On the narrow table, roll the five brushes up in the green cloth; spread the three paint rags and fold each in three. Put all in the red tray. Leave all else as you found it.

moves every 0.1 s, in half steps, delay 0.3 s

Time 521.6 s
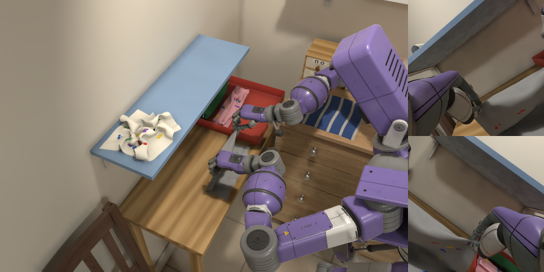C547 R523758500458589518418454534000t517546622i522559626m504556624r487553622e619721534 L502758450458589518582546466000t516456622i520442625m504445623r488447622e526722359

R528518489499500498500 L528518489499500498500
R527520487 L528522489
R526520488499500498500 L526522488499500498500
R525520491 L524522489
R517518493499500498500 L517518493499500498500
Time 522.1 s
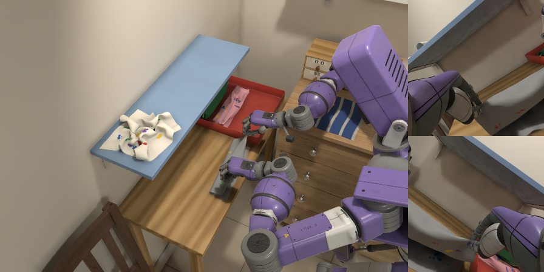C547 R532762496459589517417455534000t517546622i522559626m504556624r487553622e624723535 L511762447459589518583545466000t516456622i520442625m504445623r488447622e527724358

R512520493 L513518495
R509520495499500498500 L510518497499500498500
R508518498 L510518497
R508518498501500497500e499502498 L507518496499500498500
R505516497e496500497 L505516497
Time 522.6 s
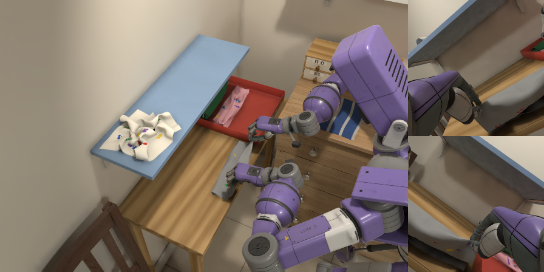C547 R537767494460590516417456535000t517546622i522559626m504556624r487553622e626726535 L516767445460590517583544466000t516456622i520442625m504445623r488447622e528728357

R502508499 L502510499
hold
hold
hold
L500500500
